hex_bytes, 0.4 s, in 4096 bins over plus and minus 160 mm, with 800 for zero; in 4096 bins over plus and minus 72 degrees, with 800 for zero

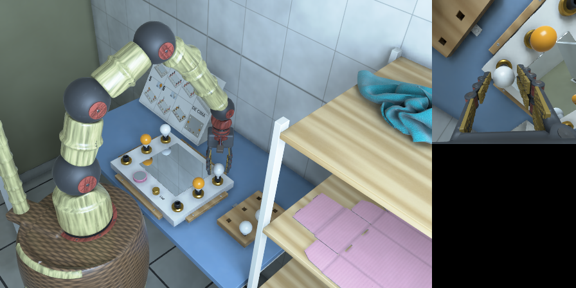R 65 1196 1229, 0 100 0, -100 0 -1, 54. Base. Camera 1307, 3 66 75, 100 -5 0

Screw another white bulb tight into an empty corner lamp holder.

805806809809805250971800800800
